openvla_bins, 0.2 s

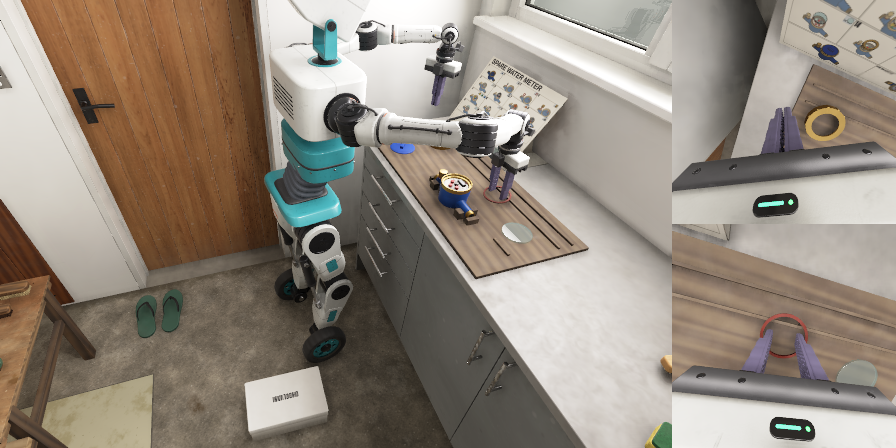R 540 -109 1287, 10 72 69, 41 61 -68, 42. L 404 -496 1565, -2 74 67, 74 47 -49, 3. Base. Camera 1719, 2 -74 -67

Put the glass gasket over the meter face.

128 129 130 128 129 129 113 128 128 128 128 128 128 13 128 128 128
